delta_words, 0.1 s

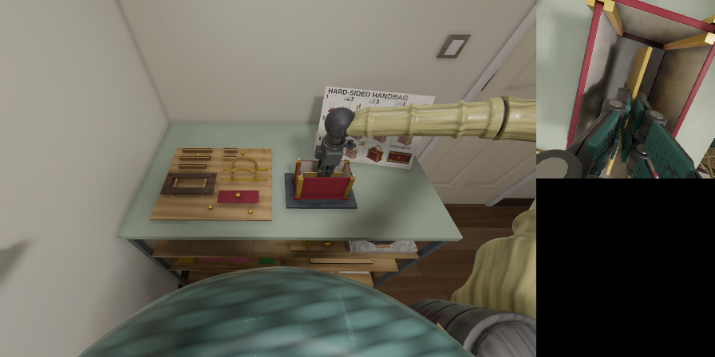R 204 614 522, 0 100 4, 0 4 -100, 3. Base. Head -10 51. Camera 726, 0 78 63, 100 0 0

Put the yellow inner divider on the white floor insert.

R right 1 open 16 B500500500
